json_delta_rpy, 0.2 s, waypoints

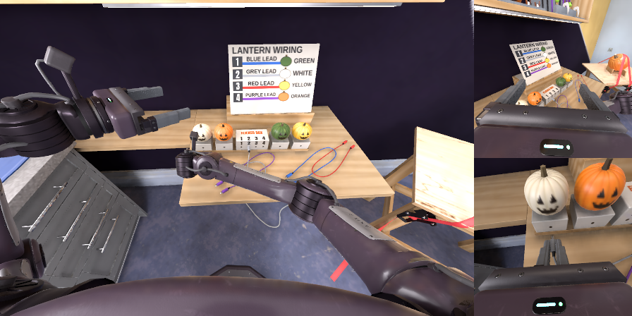R 582 176 52, 77 4 -64, 6 -100 0, 11. L 452 170 378, 71 -67 -19, -69 -72 -3, 110. Base. Camera 132 6 567, 65 2 -76, 4 -100 0

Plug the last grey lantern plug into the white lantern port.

{"right": {"position": {"x": 15.2, "y": 1.5, "z": -1.1}, "rotation": {"roll": 0.1, "pitch": 0.0, "yaw": 0.2}, "grip": 0.00}, "left": {"position": {"x": 0.2, "y": 0.0, "z": 0.0}, "rotation": {"roll": 0.0, "pitch": -0.1, "yaw": 0.0}}, "base": {"forward": 0.1, "left": 0.2, "turn_left": 0.0}}
